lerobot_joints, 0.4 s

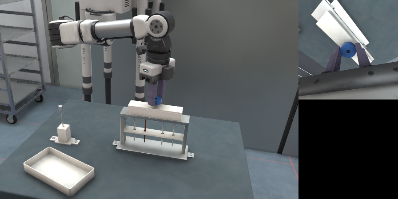R joints 0 101 -79 83 -81 102 -164, 660 383 190, 1 1 -100, -93 37 0, 33. Torso joints 577. Base. Camera 1385 561 562, -86 -24 -45, -29 96 5
{"j1.pos": -0.1, "j2.pos": 101.0, "j3.pos": -79.1, "j4.pos": 82.7, "j5.pos": -80.6, "j6.pos": 101.6, "j7.pos": -163.6, "grip.pos": 30, "t1.pos": 577.0, "forward.pos": 0.0, "left.pos": 0.0, "turn_left.pos": 0.0}

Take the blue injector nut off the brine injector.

{"j1.pos": -0.4, "j2.pos": 101.9, "j3.pos": -78.7, "j4.pos": 81.8, "j5.pos": -79.9, "j6.pos": 102.3, "j7.pos": -162.0, "grip.pos": 22, "t1.pos": 577.0, "forward.pos": -0.1, "left.pos": 0.0, "turn_left.pos": 0.0}
